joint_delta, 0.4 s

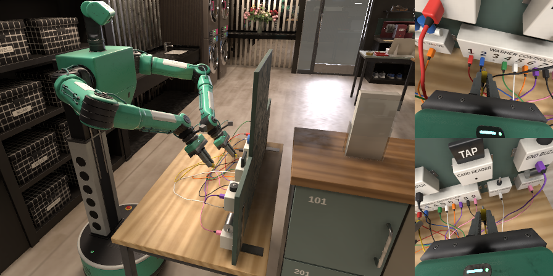R joints 93 38 -117 108 -140 61 -85, 665 -185 1028, 63 -5 -77, -7 -100 0, 13. L joints 79 23 -113 88 33 -57 94, 710 93 927, 65 1 -76, 1 -100 -1, 13. Torso joints 780. Base. Camera 955 -1148 1649, -27 85 -45, 96 29 -1

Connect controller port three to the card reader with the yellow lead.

R491465501382540406415487 L459435498390495541491487 T499
